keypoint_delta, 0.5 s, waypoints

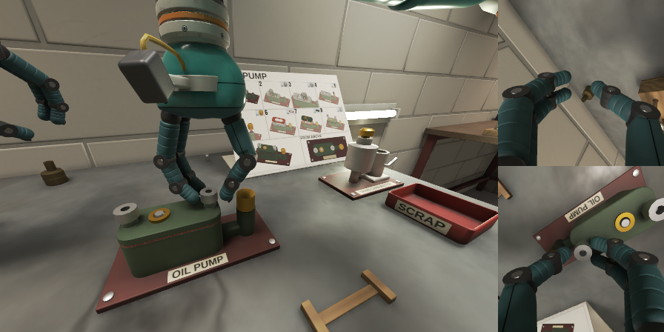R -49 108 181, 0 100 -2, -99 0 13, 23, tips 0 -21 146, 12 19 147, -12 19 147. L -324 38 257, -10 83 55, -31 50 -81, 23, tips 0 21 145, 12 -20 147, -12 -19 146. Base. Camera 1022, 0 39 92, 100 0 0

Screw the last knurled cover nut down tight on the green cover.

R500500500490500503510500497t500506500i500494500m500495500 L500500500501498503498502496t500500500i500500500m500501500 B500500500
